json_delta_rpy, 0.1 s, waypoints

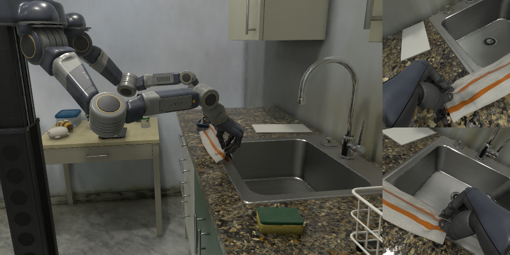R 635 -168 965, -9 32 -94, 99 9 -7, 0, tips 16 37 123, 22 47 125, 4 44 124, -13 48 122, -28 49 109. L 641 137 964, -10 -32 -94, -99 10 7, 0, tips 14 -38 125, 22 -47 125, 4 -48 126, -13 -47 122, -28 -49 109. Base. Camera 380 -1194 1334, 12 95 -27, 99 -13 -1

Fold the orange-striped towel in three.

{"right": {"position": {"x": 17.9, "y": 0.2, "z": -16.5}, "rotation": {"roll": -7.6, "pitch": 15.3, "yaw": -4.1}, "thumb": {"thumb_x": 2.9, "thumb_y": 26.3, "thumb_z": -12.1}, "index": {"index_x": -3.4, "index_y": -18.1, "index_z": -9.4}, "middle": {"middle_x": 0.3, "middle_y": -6.6, "middle_z": -4.0}, "ring": {"ring_x": 0.0, "ring_y": -0.1, "ring_z": 0.0}, "little": {"little_x": -0.3, "little_y": -0.4, "little_z": 0.0}}, "left": {"position": {"x": 21.0, "y": -1.0, "z": -17.9}, "rotation": {"roll": 7.7, "pitch": 15.0, "yaw": 4.4}, "thumb": {"thumb_x": 3.5, "thumb_y": -20.6, "thumb_z": -8.0}, "index": {"index_x": -2.2, "index_y": 9.9, "index_z": -4.5}, "middle": {"middle_x": 1.5, "middle_y": 6.5, "middle_z": -3.3}, "ring": {"ring_x": 0.0, "ring_y": 0.1, "ring_z": 0.0}, "little": {"little_x": 0.1, "little_y": 0.0, "little_z": 0.0}}, "base": {"forward": -0.2, "left": -0.5, "turn_left": 0.0}}
